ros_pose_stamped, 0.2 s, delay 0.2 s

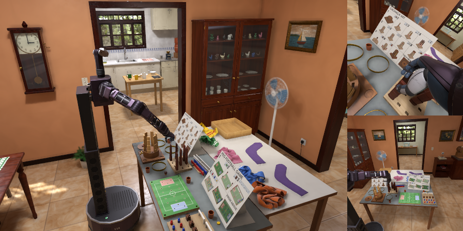R 507 -293 206, -8 24 -97, 96 28 -1, 27, tips 13 19 104, 20 59 105, 5 59 105, -9 34 56, -18 33 50. Base. Camera -9 -1904 1127, 31 87 -38, 94 -34 -2
pose: {position: {x: 0.5074, y: -0.2934, z: 0.2060}, orientation: {x: -0.596, y: -0.793, z: -0.075, w: 0.105}}
gripper: {position: 0.0267}
thumb: {thumb_x: 0.0128, thumb_y: 0.0195, thumb_z: 0.1043}
index: {index_x: 0.0197, index_y: 0.0588, index_z: 0.1053}
middle: {middle_x: 0.0048, middle_y: 0.0588, middle_z: 0.1050}
ring: {ring_x: -0.0086, ring_y: 0.0336, ring_z: 0.0558}
little: {little_x: -0.0181, little_y: 0.0332, little_z: 0.0503}
base: {forward: 0.0000, left: 0.0000, turn_left: 0.000}

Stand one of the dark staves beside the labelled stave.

pose: {position: {x: 0.5167, y: -0.3038, z: 0.1878}, orientation: {x: -0.654, y: -0.745, z: -0.084, w: 0.099}}
gripper: {position: 0.0272}
thumb: {thumb_x: 0.0126, thumb_y: 0.0193, thumb_z: 0.1043}
middle: {middle_x: 0.0049, middle_y: 0.0588, middle_z: 0.1044}
little: {little_x: -0.0178, little_y: 0.0328, little_z: 0.0509}
base: {forward: 0.0002, left: -0.0001, turn_left: 0.000}
